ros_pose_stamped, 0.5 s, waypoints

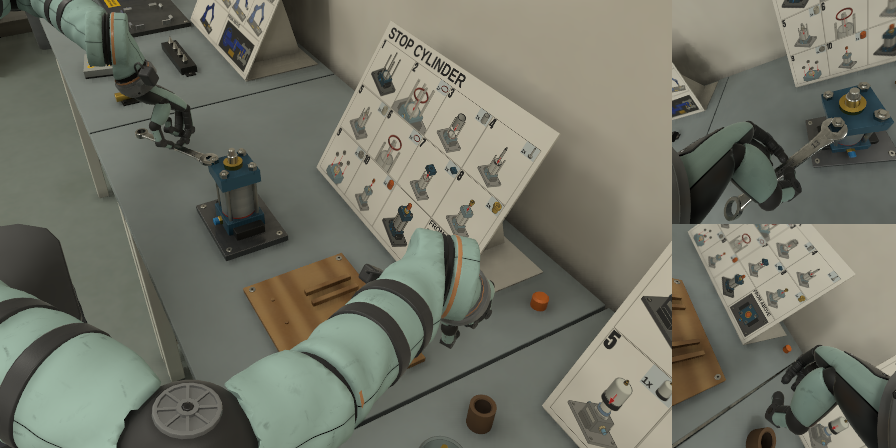R 583 -343 109, 0 0 -100, 94 34 0, 6, tips 15 26 91, 15 53 92, 6 36 62. L 396 192 122, -16 -36 -92, -83 -45 32, 2, tips 15 -27 91, 15 -47 92, 5 -37 52. Camera 221 -711 687, 36 68 -64, 88 -47 0
right_pose: {position: {x: 0.5831, y: -0.3427, z: 0.1085}, orientation: {x: 0.574, y: 0.819, z: 0.000, w: 0.001}}
right_gripper: {position: 0.0064}
right_thumb: {thumb_x: 0.0151, thumb_y: 0.0256, thumb_z: 0.0905}
right_index: {index_x: 0.0148, index_y: 0.0531, index_z: 0.0918}
right_middle: {middle_x: 0.0056, middle_y: 0.0361, middle_z: 0.0625}
left_pose: {position: {x: 0.3964, y: 0.1916, z: 0.1224}, orientation: {x: 0.852, y: -0.482, z: 0.022, w: 0.201}}
left_gripper: {position: 0.0024}
left_thumb: {thumb_x: 0.0150, thumb_y: -0.0273, thumb_z: 0.0908}
left_index: {index_x: 0.0154, index_y: -0.0474, index_z: 0.0915}
left_middle: {middle_x: 0.0052, middle_y: -0.0374, middle_z: 0.0525}

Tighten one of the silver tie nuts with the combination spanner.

right_pose: {position: {x: 0.5831, y: -0.3432, z: 0.1083}, orientation: {x: 0.574, y: 0.819, z: 0.000, w: 0.001}}
right_gripper: {position: 0.0062}
right_thumb: {thumb_x: 0.0149, thumb_y: 0.0248, thumb_z: 0.0904}
right_middle: {middle_x: 0.0056, middle_y: 0.0362, middle_z: 0.0626}
left_pose: {position: {x: 0.3972, y: 0.1848, z: 0.1236}, orientation: {x: 0.863, y: -0.462, z: 0.027, w: 0.200}}
left_gripper: {position: 0.0004}
left_thumb: {thumb_x: 0.0163, thumb_y: -0.0339, thumb_z: 0.0875}
left_index: {index_x: 0.0167, index_y: -0.0435, index_z: 0.0898}
left_middle: {middle_x: 0.0052, middle_y: -0.0374, middle_z: 0.0524}
